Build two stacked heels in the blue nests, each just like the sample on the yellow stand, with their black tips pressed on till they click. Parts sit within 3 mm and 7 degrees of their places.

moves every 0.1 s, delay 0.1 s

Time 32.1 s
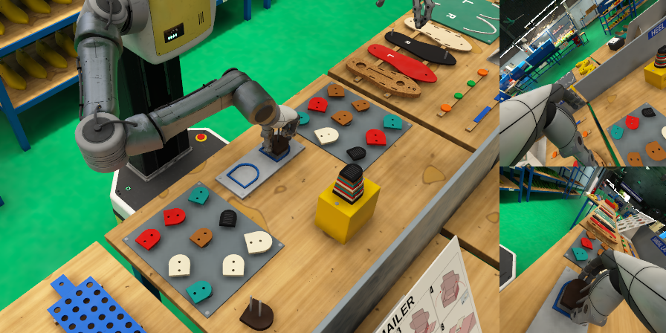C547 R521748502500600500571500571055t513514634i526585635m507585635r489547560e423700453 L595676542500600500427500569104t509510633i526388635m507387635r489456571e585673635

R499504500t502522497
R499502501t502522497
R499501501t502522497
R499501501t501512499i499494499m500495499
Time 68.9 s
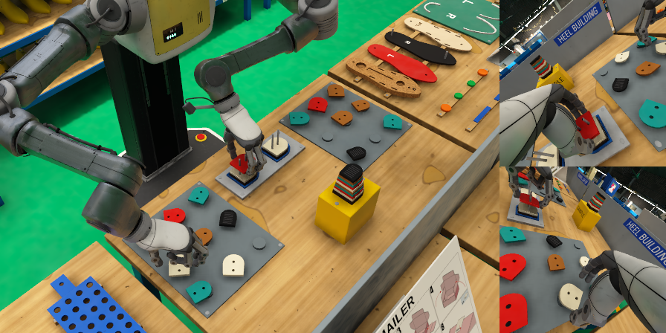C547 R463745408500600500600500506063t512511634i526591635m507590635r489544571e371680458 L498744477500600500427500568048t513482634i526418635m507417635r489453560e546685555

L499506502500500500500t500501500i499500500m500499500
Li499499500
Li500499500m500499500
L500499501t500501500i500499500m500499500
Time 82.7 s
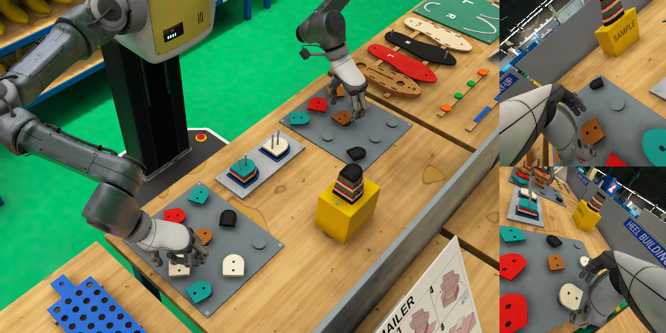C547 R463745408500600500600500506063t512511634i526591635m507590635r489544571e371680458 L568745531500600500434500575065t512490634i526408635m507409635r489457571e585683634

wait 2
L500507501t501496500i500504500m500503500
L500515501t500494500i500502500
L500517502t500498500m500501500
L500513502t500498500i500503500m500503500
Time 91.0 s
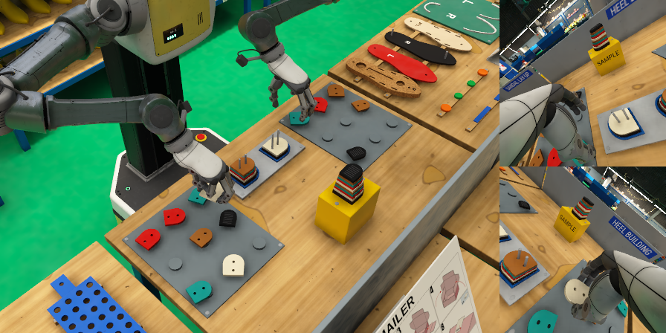C547 R481735450500600500586500449041t514521634i525579636m507578635r489547560e370679459 L530733518500600499413500549069t512492634i526406635m507406636r489457571e574669589

R515490536500514500500t500521496 L536516545501492500500
R514491535500510500500t500521496 L535516544501493500500e515507550
R511493527t500521495 L530515539501493500500e510506543
R507496517t500521495 L523514531500493499500e507507533
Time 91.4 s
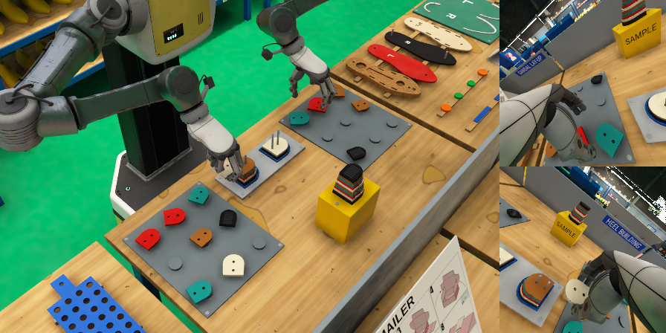C547 R488731465501600500574499432041t514521634i525579636m507578635r489547560e383685454 L545739536499600500408500540069t512492634i526406635m507406636r489457571e582673610

R502499508t500521495 L514513519500493499500
R500499502t500521495 L506510509500494499500
Rt500521495 L502505503500496500500
Rt500521496 L500502501
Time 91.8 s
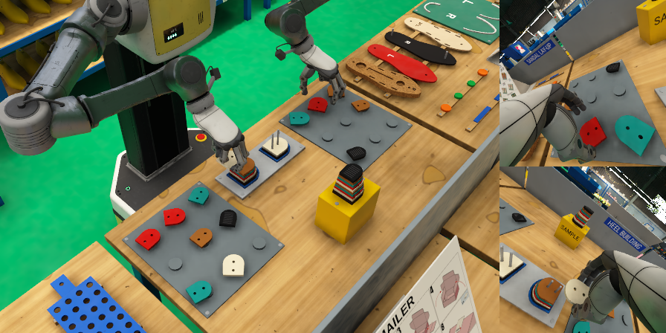C547 R490730469500600500573499432041t514521634i525579636m507578635r489547560e387686453 L552745545500600499405500531069t512492634i526406635m507406636r489457571e584676619

Rt500521496
Rt500521495
R501499503500501500500t500521495m500490497
R509500510t500521495
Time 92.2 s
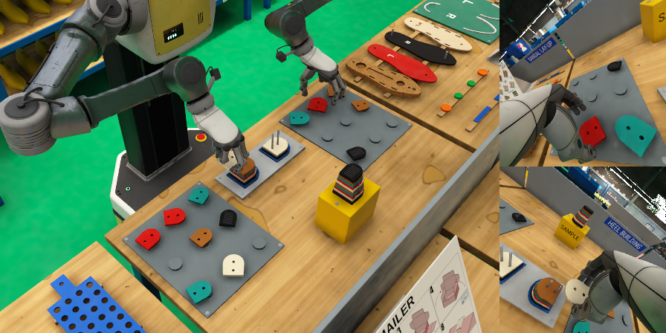C547 R490730469500600500573500432041t514521634i525579636m507578635r489547560e387686453 L552745545500600500404500529069t512492634i526406635m507406636r489457571e584677619

R516501518500501500500t500521496 L500501501t500497500i500502500m499502499
R519503520t500521496 L500508501t500498500i499501500m499501499
R516505518500501500500t500521495 L500515501t500492500i499503500m500503499
R510505512t500521495 L499515501t500499500i500501500m500501500
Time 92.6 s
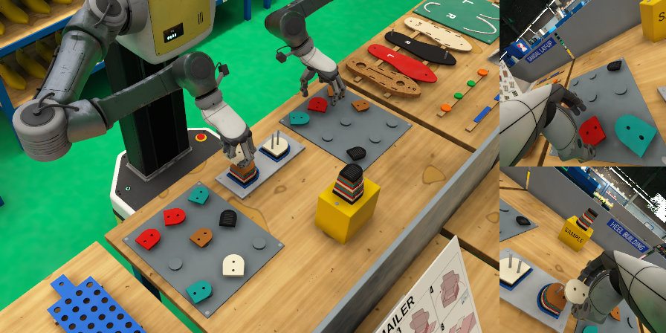C547 R495731474500600500572500431041t514521634i525579636m507578635r489547560e396690452 L552747545500600500404500529066t512490634i526407635m507407635r489457571e584678619

R504506506t500521495 L498512501t500498500i500501500m500501500
R500505502t499521496 L498508501t500492500i500505500m500505500r500500499
R499504501t499521496 L499504500t500497500i500503500m500503500r500500501
R500503501t499521495 Lt501496500i500505500m500505500r500500501
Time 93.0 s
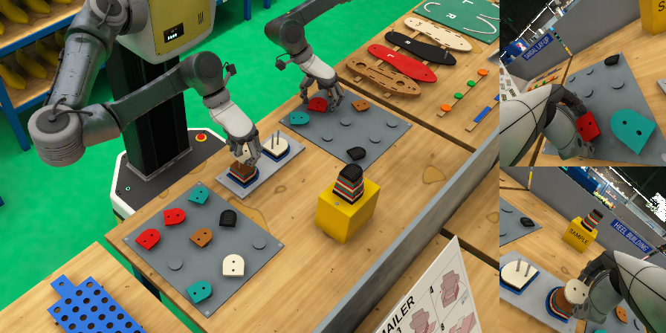C547 R498734477500600500572500430041t514521634i526579636m507578635r489547560e401693451 L552752545500600500404500529059t513485634i525410635m507410635r489457571e584682618

R500503501t499521495 L500500501t500497500i500505500m500504501
R500503501t499521495 Li500505500m500504500
R499502501t499521495 Lt500502500i500501500m500499500
R499501501t499521496 Lt500493499i500503499m500503499r500500499
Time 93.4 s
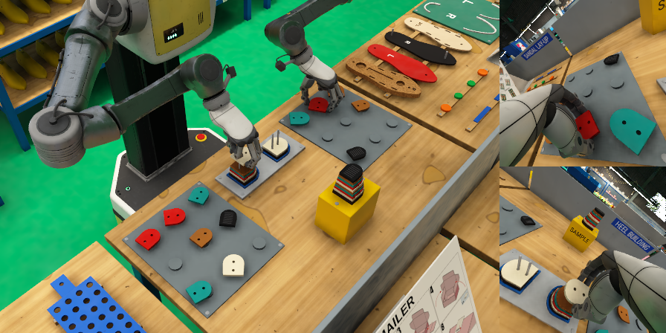C547 R498735477500600500572500430041t514521634i526579636m507578635r489547560e401694452 L552753545500600500404500529051t513482634i526415636m507414635r489457571e584682618

Rt499521496 Lt501485498i499506499m500507499r500500497
Rt499521495 Lt502479496i499509499m500510498
Rt499521495 Lt501481496r500500497
Rt499521495 Lt501480496i499511499m500511498r500500497
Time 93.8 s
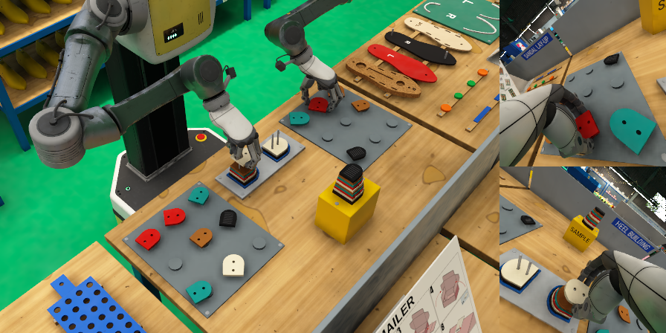C547 R498736477500600500572500430041t514521634i526579636m507578635r489547560e401695452 L552753545500600500404500529048t514480634i525416635m507415635r489456569e584682618

Rt499521495 Lt501481497r500500497
Rt499521496 Lt501481497r500500497
R499500501t499521496 L499500500t501480496r500499497
Rt499521496 Lt501479496m499509498r500499497
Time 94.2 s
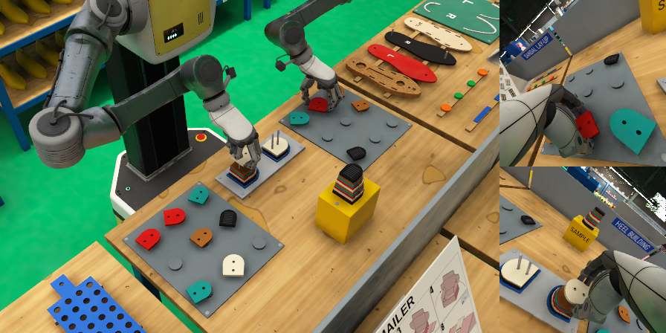C547 R498736477500600500572500430041t514521634i526579636m507578635r489547560e401695452 L552753545500600500404500529048t513481634i525417635m507416635r489456565e584682618

Rt499521495 Lt501479496i500509499r500499497
Rt499521495 Lt501479496
Rt499521495 Lt501479496r500499498
R500505500t499521495 Lt501479496
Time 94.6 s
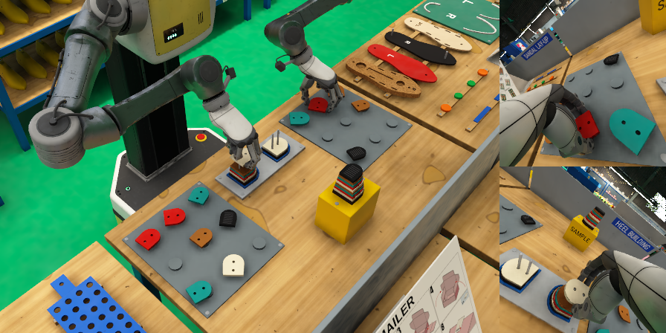C547 R498736477500600500572500430041t514521634i526579636m507578635r489547560e401695452 L552753545500600500404500529048t513480634i526417635m506416635r489455561e584683618

R500517500t499521496 Lt501479496r500498499
R499521501t499511498i500495499m499495499 Lt501480496m500510498
R499514501t500500499i500499500m500499500 Lt501480496
R500505501t500499500i500501500m500501500 Lt501479496
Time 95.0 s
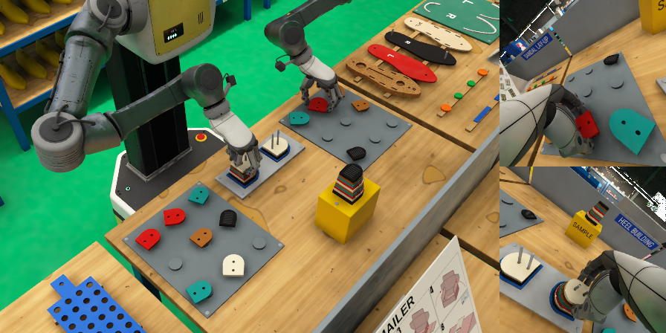C547 R498743477500600500572500430042t514520634i526579636m507579636r489547560e400699452 L552753545500600500404500529048t513480634i526417635m507416635r489453560e584683618

Lt501479496
Rt500501500i500501500m500501500 L499496501t501479496
Rt500499500i500502500m500501500 L499491501t501480496
R499493501t500497500i500504500m500504500 L496483496t501480496e499486494
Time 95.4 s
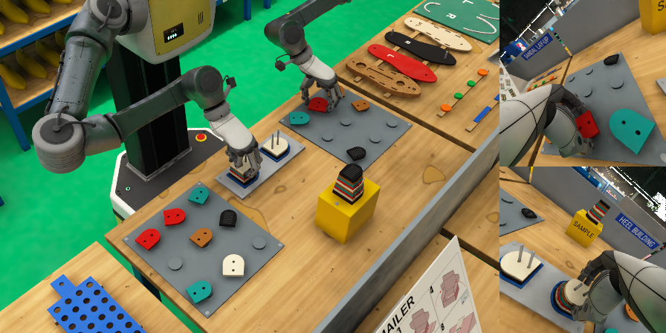C547 R498743477500600500572500430045t513518634i526580636m507580636r489547560e400700452 L552752545500600500404500529048t513480634i526417636m507416635r489453560e584682618

R499482501t499493500i500507500m500508500r500498504e503486498 L491476488501501500500t501480496
R494472496500499500500i500508500m500508500r500499505 L483473478501505500500t501480496
R485468487i500505500r500499506 L477475469500511500500t501480496
R473476477500498500500t500499500r500499506 L473480463500515500500t501480496
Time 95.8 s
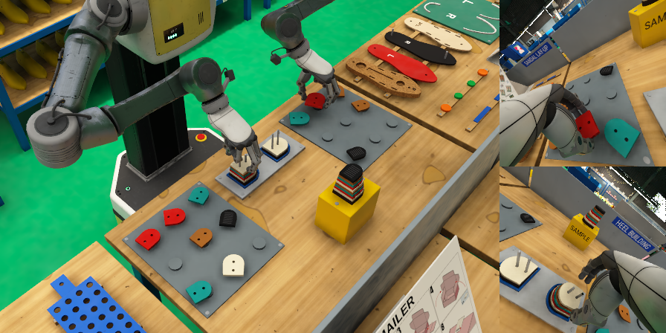C547 R496736476500600500572500431060t512512634i526589636m507588636r489546564e399695452 L548743538500600500406500534048t513480634i526417636m507416635r489453560e583676612

R463489468500498500500 L472481460500517500500t501480496
R458502464500498500500r500498504 L471482461499518500500t501480496e488488469
R457507463500498500500r500499502 L472481462499518500500t501480496
R458509463 L474483464499516500500t501480496
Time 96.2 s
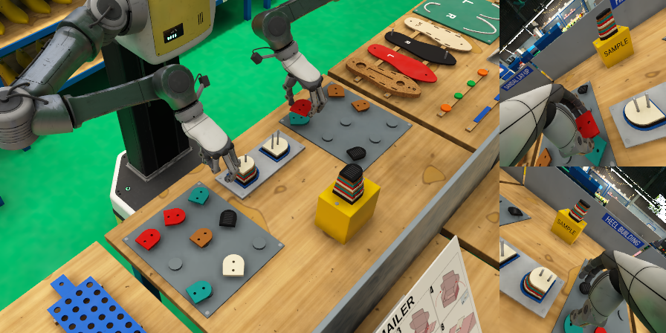C547 R481733462500600500574500433061t512511634i526589636m507589636r489544571e378684455 L536735522500600501417500556048t513480634i526417636m507416635r489453560e579671599

R458509463500499500500 L477486467499512500500t501480496
R458510463500498500500 L482491474499508500500t501480496
R458509463499498500500 L488495483t501480496
R459509464499499500500 L494498492t501480496
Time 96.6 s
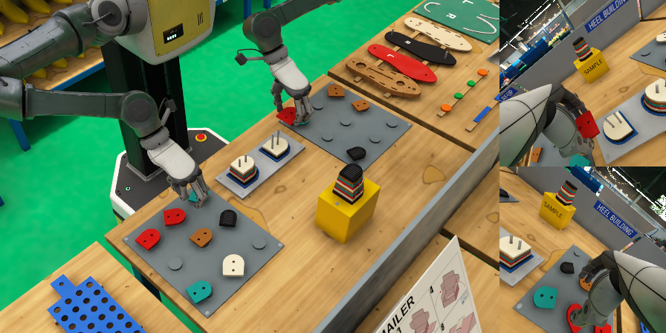C547 R464737446500600500576500435061t512512634i526589636m507589636r489544571e358672466 L527731509500600501427500568048t513480634i526417636m507416635r489453560e574668588

R459509464500499500500 L498498498t501480496
R461510467500498500500 Lt501480496
R466510471 Lt502480496
R476510480499499500500 Lt502480496
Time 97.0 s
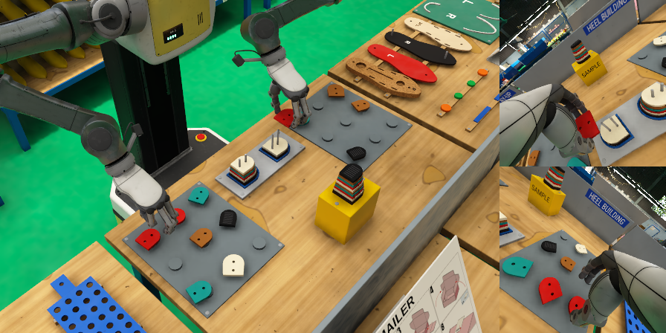C547 R448741432500600500578500437061t512512634i526589636m507589636r489544571e349661474 L526730507500600500427500568048t513480634i526417636m507416635r489453560e572668586

R488509489499498500500 Lt502480496
R495508497 Lt502480496
Lt502480496
Lt502480496i498510499
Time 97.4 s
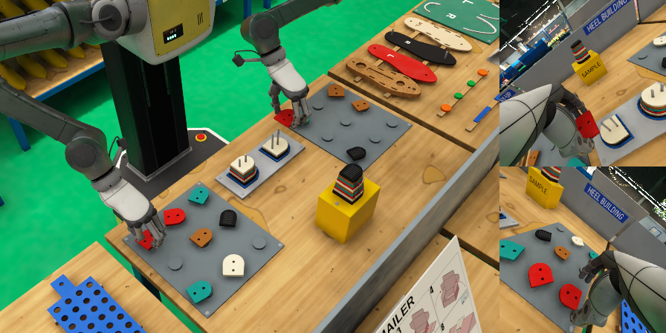C547 R443745427500600500579500439061t512512634i526589636m507589636r489544571e348659476 L526730507500600500427500568048t514480634i526417636m507416635r489453560e572668586

Lt502480496
Lt502480496
Lt502480496i499510498
Lt502480496
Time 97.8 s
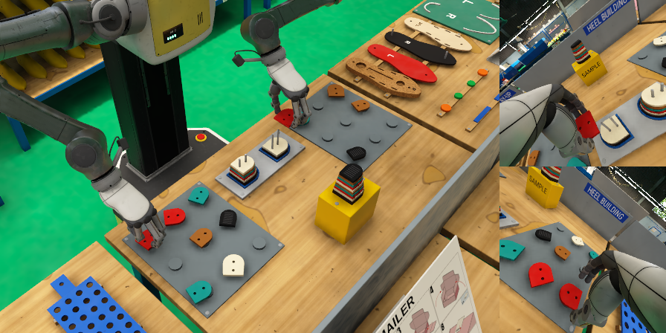C547 R443745427500600500579500438061t512512634i526589636m507589636r489544571e348659476 L526730507500600500427500568048t514480634i525417636m507416635r489453560e572668586

R501499502 Lt502480496
Lt502479496
Lt501479496
Lt501480496
Lt501480496
L499500500t501480496
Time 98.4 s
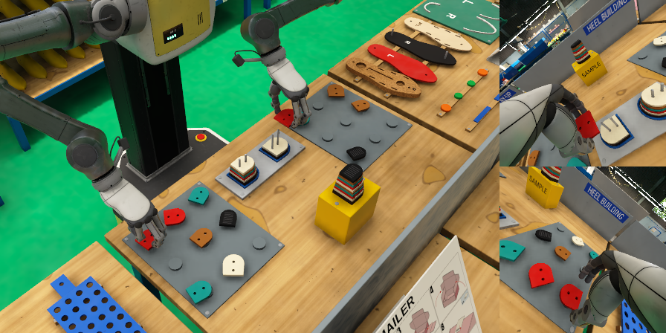C547 R443745427500600500579500438061t512512634i526589636m507589636r489544571e348659476 L526730507500600500427500568048t513480634i525417635m507416635r489453560e572668586

L492500494t501480496
R500500501t500502500i500499500m500498500 L485500487t501480496e489499481
R500507501m500499500 L483502485t501480496e488501479
R499514501t500507500i500497500m499497500r500500499 L485505487t501480496e488503481
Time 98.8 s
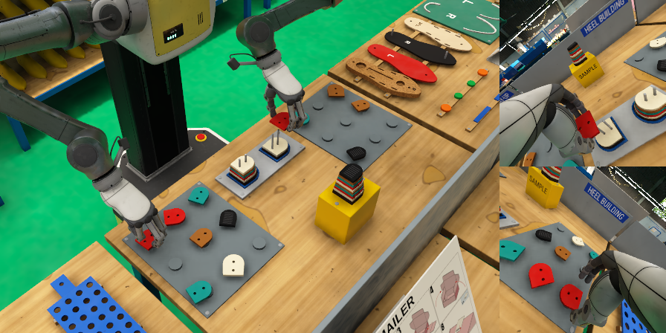C547 R443746427500600500579500438060t512512634i526589636m507588636r489544571e348660476 L522731503500600500427500568048t513480634i525417635m507416635r489453560e570668582

R500515502t500501500i500499500r500500501 L491507492t501480496
R500512502t500503500i500496500m500497500r500500501 L496506497t501480496
R500507502t501504500i500495500m500495500 L500505501t501480496
R500504502i500495500m500495500 L500504502t501480496
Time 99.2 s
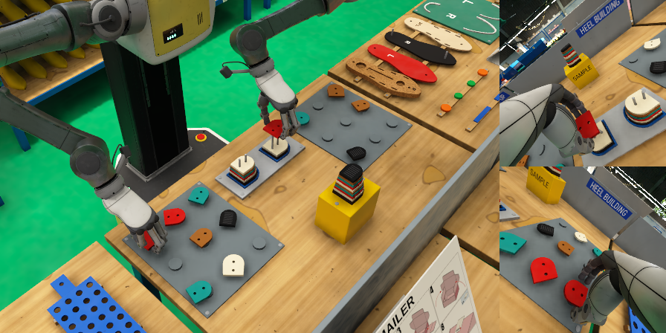C547 R443752427500600500579500438053t513516634i526586636m507585636r489544572e348663474 L519734500500600500426500568048t513480634i525417635m507416635r489453560e567670576

Rt501504500i500494500m500495500 L500503502t501480496
R500500501t501504500i500494500m500495500 L499503501t501480496
Ri500494500m500494500 L500503501t501480496m500510497
Rt500499500i500499500m500494500 L500502501t501480496i500509499
